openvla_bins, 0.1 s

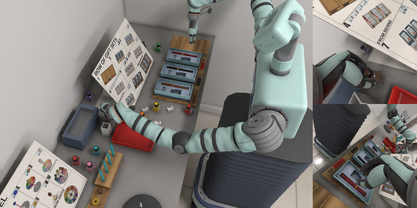R 198 -348 1513, 9 45 89, -26 87 -41, 20, tips 13 23 105, 20 55 105, 5 55 105. L -234 50 1342, -14 49 86, 70 67 -27, 30, tips 13 -10 104, 13 -68 105, 5 -37 63. Base. Camera 1142, 0 -61 -79

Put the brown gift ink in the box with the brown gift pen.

128 128 128 128 128 128 62 128 128 128 128 128 128 128 128 128 128 128 128 128 128 128 42 128 124 128 128 131 128 128 128 128 128 128 128
